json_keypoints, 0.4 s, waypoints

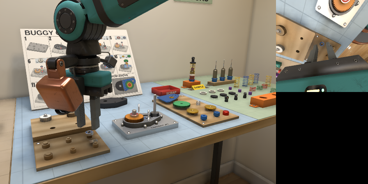R 528 138 846, -1 0 -100, -94 -33 1, 28. Camera 132 411 1044, 64 -73 -26, -75 -66 0
{"arm": {"points": [528.3, 138.6, 966.4, 550.5, 146.4, 846.2, 504.7, 130.5, 846.5]}}

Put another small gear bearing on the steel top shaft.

{"arm": {"points": [528.8, 138.1, 950.1, 550.9, 146.2, 830.0, 505.1, 130.3, 830.2]}}
